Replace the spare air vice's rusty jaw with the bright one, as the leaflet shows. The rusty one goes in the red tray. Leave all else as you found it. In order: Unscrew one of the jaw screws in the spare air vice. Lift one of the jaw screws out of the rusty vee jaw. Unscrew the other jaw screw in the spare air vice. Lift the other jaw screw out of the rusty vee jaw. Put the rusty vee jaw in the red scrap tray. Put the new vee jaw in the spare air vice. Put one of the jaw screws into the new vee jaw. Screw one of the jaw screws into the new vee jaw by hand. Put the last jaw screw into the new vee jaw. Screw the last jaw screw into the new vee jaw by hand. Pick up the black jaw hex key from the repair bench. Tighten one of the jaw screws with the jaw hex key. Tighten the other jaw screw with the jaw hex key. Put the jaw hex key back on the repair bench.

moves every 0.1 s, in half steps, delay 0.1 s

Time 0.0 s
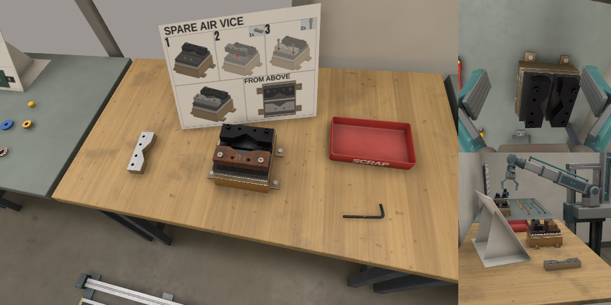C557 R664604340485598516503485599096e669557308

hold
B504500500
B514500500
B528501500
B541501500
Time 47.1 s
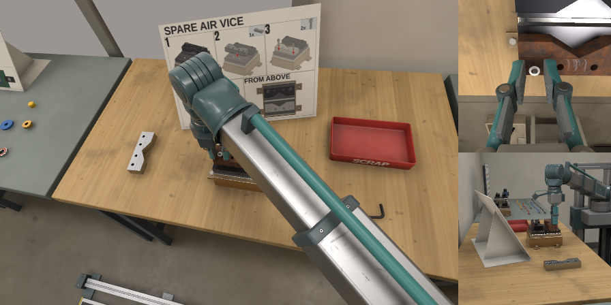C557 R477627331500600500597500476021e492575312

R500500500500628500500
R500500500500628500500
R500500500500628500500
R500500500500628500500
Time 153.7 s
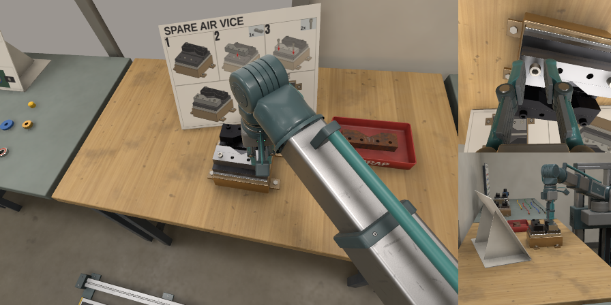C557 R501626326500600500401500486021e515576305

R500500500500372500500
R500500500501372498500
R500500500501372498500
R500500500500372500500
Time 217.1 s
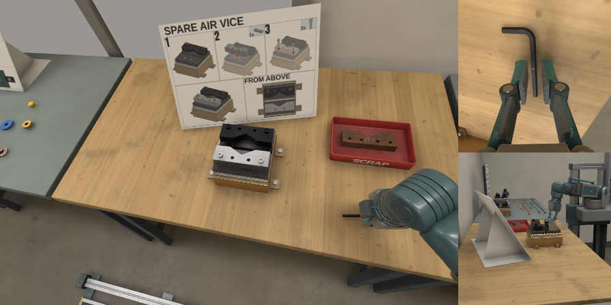C557 R561649298504598521497521402015e572598266

R506374483510498519540
R510366485511498526538
R510380489513498527500
R508406493511498522500
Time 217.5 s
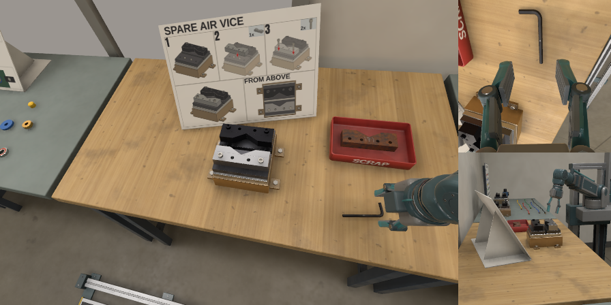C557 R562628295493596526495526404054e577583261

R505440496506498514500
R503470499503498506500
hold
R500498500
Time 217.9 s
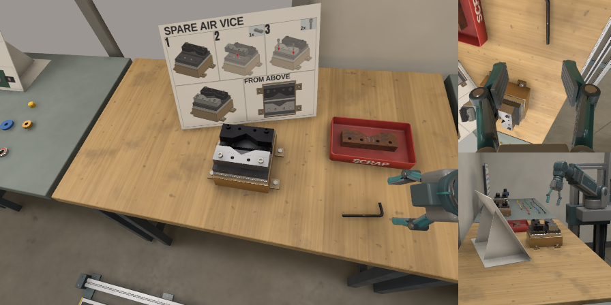C557 R563618295485594530494530405060e583574257

hold
hold
hold
hold
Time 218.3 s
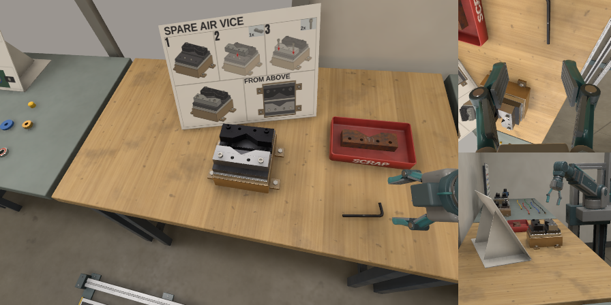C557 R563618295485594530494530405060e583574257

hold
hold
hold
hold
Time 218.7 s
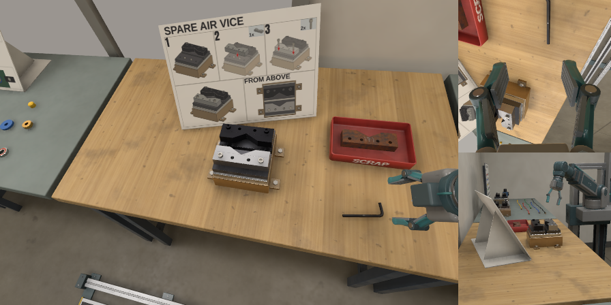C557 R563618295485594530494530405060e583574257

hold
hold
hold
hold
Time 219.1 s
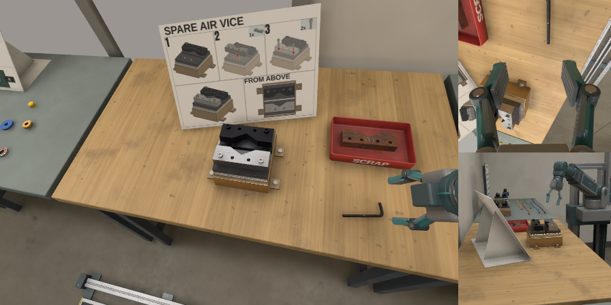C557 R563618295485594530494530405060e583574257

done
